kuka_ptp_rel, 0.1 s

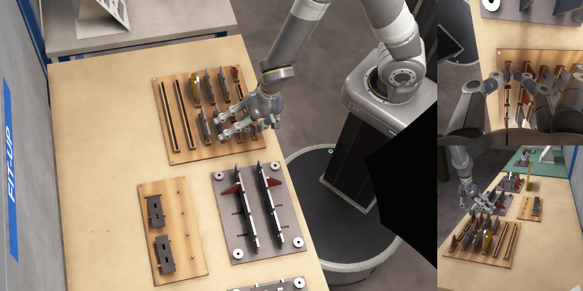R joints 57 25 11 141 -25 10 8, 314 -263 55, 10 -7 -99, 80 -59 12, 3, tips 0 -14 176, 30 124 157, 0 12 179, -30 125 157. Torso joints 838. Base. Camera 1134 242 1477, -41 -33 -85, -66 75 3

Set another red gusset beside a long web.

PTP_REL {A1 0.75, A2 -0.74, A3 0.81, A4 0.13, A5 0.14, A6 0.77, A7 -0.53}
GRIP(0.0)
SET_thumb({thumb_x 0.0, thumb_y 8.3, thumb_z -4.9})
SET_index({index_x 0.0, index_y -4.0, index_z 4.0})
SET_middle({middle_x 0.0, middle_y -13.2, middle_z -8.9})
SET_ring({ring_x 0.0, ring_y -4.0, ring_z 3.0})
